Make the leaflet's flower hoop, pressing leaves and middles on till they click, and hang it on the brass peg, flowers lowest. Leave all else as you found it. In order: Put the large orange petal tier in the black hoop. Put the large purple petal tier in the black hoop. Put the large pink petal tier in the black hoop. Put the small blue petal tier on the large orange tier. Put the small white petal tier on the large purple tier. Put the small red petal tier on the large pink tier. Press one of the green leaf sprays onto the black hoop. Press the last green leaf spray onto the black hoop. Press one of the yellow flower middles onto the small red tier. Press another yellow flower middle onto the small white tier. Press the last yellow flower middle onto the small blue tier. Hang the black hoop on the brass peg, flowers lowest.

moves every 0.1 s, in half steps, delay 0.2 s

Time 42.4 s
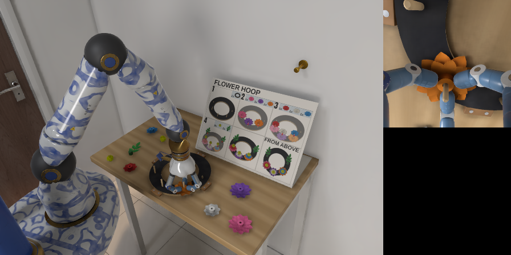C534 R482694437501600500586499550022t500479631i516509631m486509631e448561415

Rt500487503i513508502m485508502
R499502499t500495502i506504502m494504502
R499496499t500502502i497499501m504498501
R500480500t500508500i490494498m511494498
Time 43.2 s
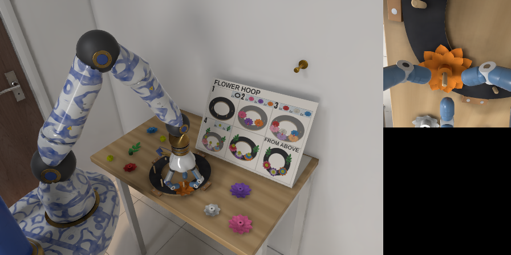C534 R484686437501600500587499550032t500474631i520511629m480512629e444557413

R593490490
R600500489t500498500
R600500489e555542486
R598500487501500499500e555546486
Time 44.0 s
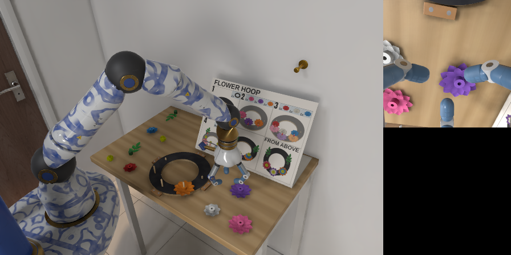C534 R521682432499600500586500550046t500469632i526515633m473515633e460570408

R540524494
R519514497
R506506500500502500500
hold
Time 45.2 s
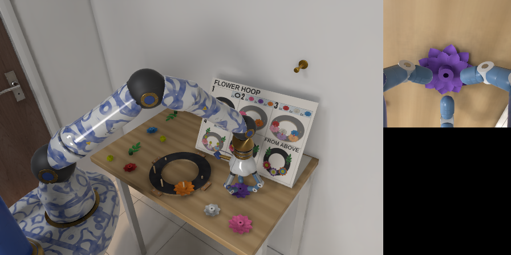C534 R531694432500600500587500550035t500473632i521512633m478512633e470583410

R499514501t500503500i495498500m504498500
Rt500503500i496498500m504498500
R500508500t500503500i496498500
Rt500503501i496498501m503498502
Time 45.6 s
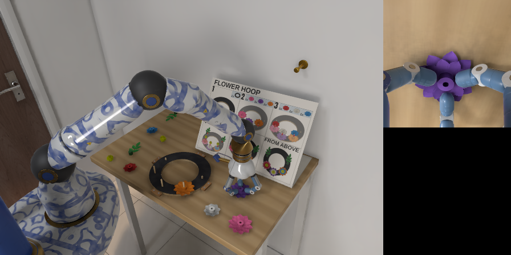C534 R530696433501600500587499550023t500479632i515509632m484509631e470583410

Rt500503501i497498501m503499502
Rt500499501i501501501m503499502
Rt500499500i500499500m500501500
Rt500505497i493496495m506497496
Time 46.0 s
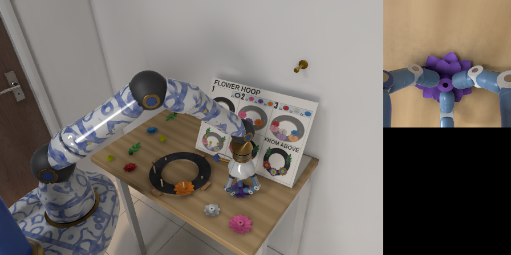C534 R531696433501600500586499550017t500481632i513508632m487507632e470584410

Rt500511494i485492490m512493491
Rt500514491i481489485m517490486
Rt500513492m516491487
hold
R499500499
R499480499
R494454500
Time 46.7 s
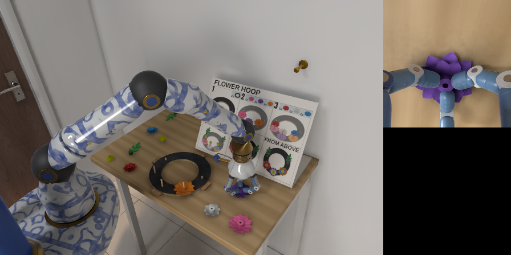C534 R530696433501600500586499550015t500482632i512507631m488507631e470584410

R473434503
R445432504
R416454505
R396482507
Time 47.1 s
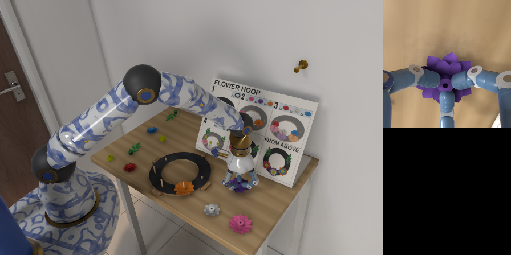C534 R528688433501600500587499550015t500482632i512507632m488507631e466578410

R389496508
R388498509e445454501
R386500508e445458501
R386500508e445462504
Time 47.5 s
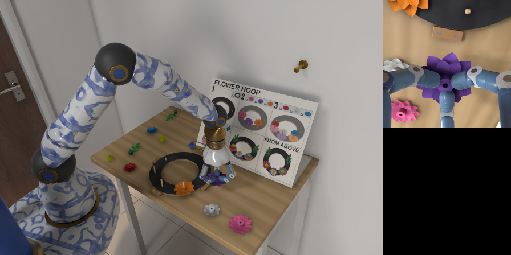C534 R508682434501600500587499550015t500482632i512507632m488507631e453564410

R389500508499500501500e444466507
R398500509
R419500505
R442500504
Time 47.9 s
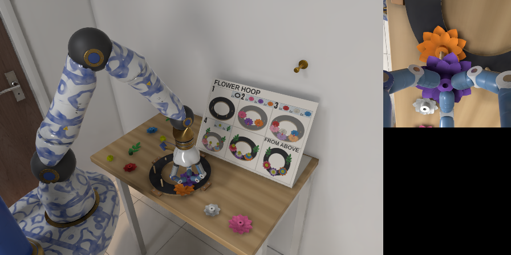C534 R481682436502600500587498550015t500482632i512507632m488507631e437554411

R469500501
hold
hold
hold
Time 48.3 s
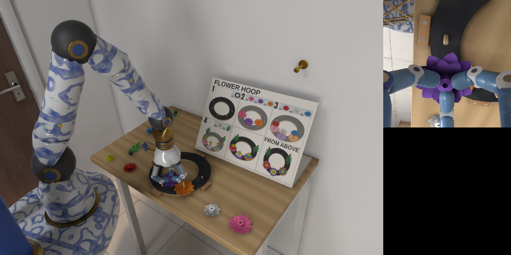C534 R470682437502600500586499550015t500482632i512507632m488507631e433552412

R484502512
R466506522
R459508526
R462508523
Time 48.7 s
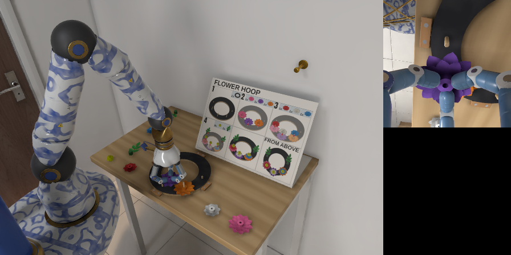C534 R468683438501600500587499550015t500482632i512507632m488507631e432551413

R476512516
R493518507
R500524500
R500528500
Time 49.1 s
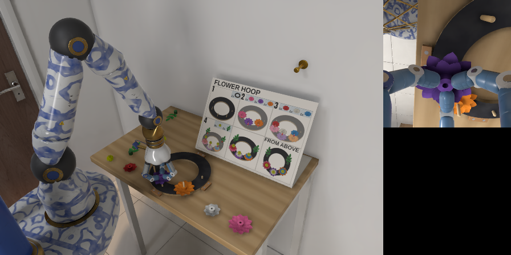C534 R462685442501600500587499550015t500482632i512507632m488507631e431551416

R499532499
R500534500
R500522500
hold
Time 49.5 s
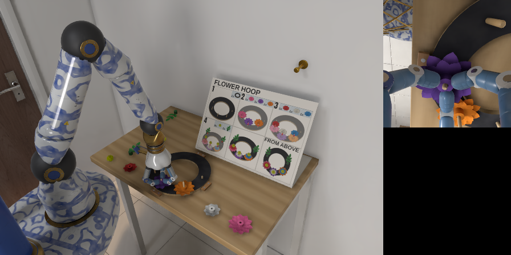C534 R462691442501600500587499550015t500482632i512508632m488507631e437554419

R501500499500500500500
Ri483488485
R500500500t500510494i487491490m513493491
R500502500t500504498i495497497m505497497
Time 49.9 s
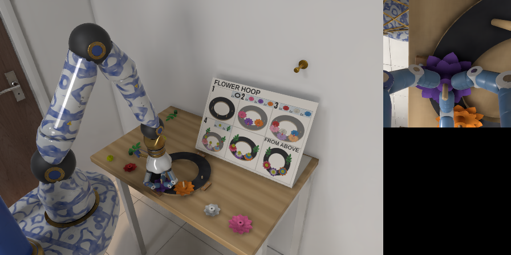C534 R462694442500600500586499550015t500482632i512507632m488507631e439556421

R500504500t500499500i500501500m499500500
R500500500t500498500i501501500m499501500
R499490499t500498500i502501500m498501500
R500472500t500498500i502501500m498501500
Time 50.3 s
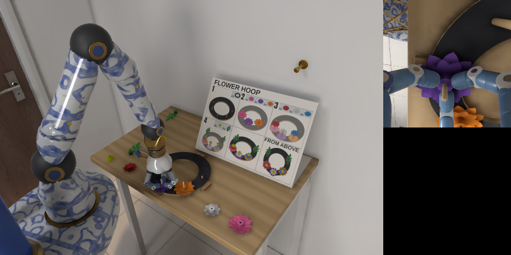C534 R462694443501600500586499550016t500481632i512508632m487507632e439556421

R506454497t500495500i507503500m494504500
R528448480t500489501i512506500m489507500
R556454461t500490500i512506500m489507500
R577474448t500494501m492505501
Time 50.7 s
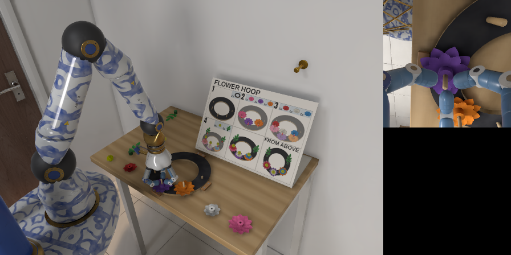C534 R462688442501600500586499550022t500478632i515509632m484508632e435553418

R584492441t500498500
R587500438
R588500437500500500500
R588500437e545524463
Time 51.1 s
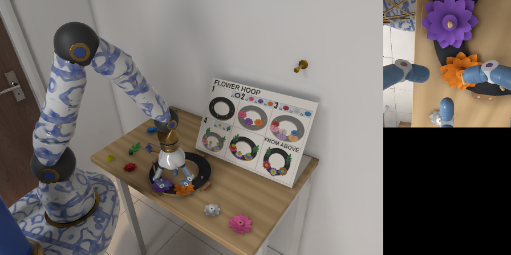C534 R477682432500600500587500550045t500469633i526515632m474515632e436553409

R588502437e545528463
R588502437e543530467
R588500440
R588500440
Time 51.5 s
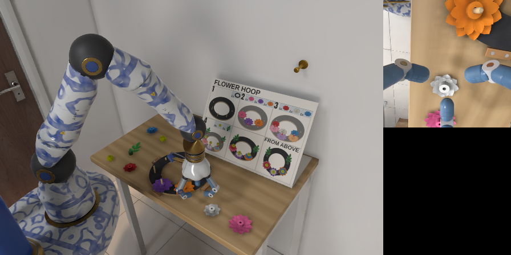C534 R498682416499600500586500550046t500469633i527515632m474515632e449560400

R587502438500500500500
R583510439
R575520446
R557526462
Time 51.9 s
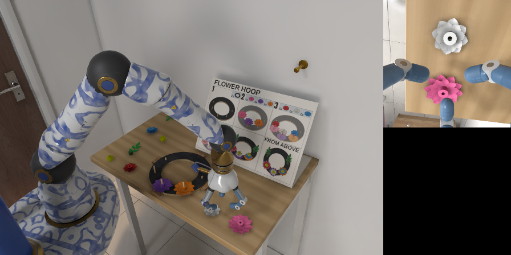C534 R517682403498600500586501550046t500469633i527515632m474515632e458569393

R537526475
R518516487
hold
hold
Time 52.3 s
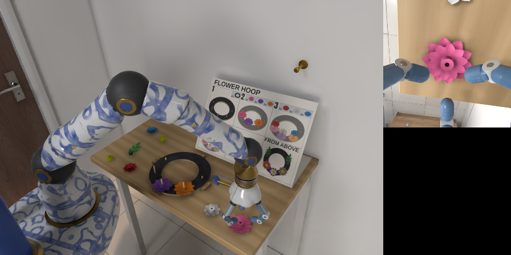C534 R528688395498600500586501550046t500469633i527515632m474515632e465576390

hold
R496508504t500501500i498499500m502499500
R491516508t500504500i496498500m504498500
R488522511499502499500
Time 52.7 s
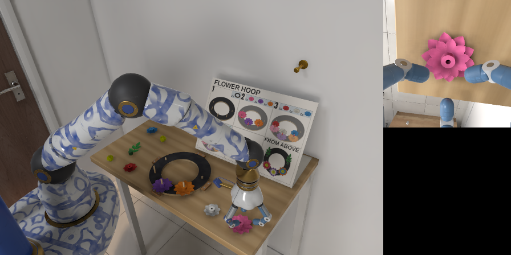C534 R528688395499600500586501550046t500469633i527515632m474515632e465576390

R490526509t500504500i496498500m504498500
R493524507t500505500i496498500m504498500
R496522504i496498500m504498500
R497516503t500504500i496498500m504498500
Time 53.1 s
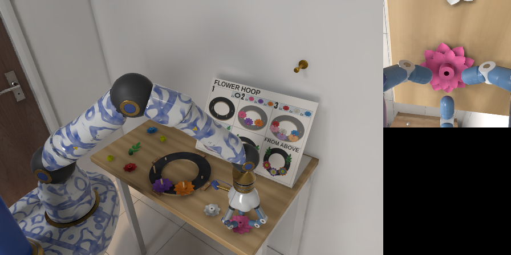C534 R526692396500600499587500549038t500473633i523513632m477513632e465577392

R499512501t500503500i496498500m504497500
R500508500t500503500i497498501m504498501
R500508500t500503500i497498501m503498501
Rt500503500i497498501m503498501
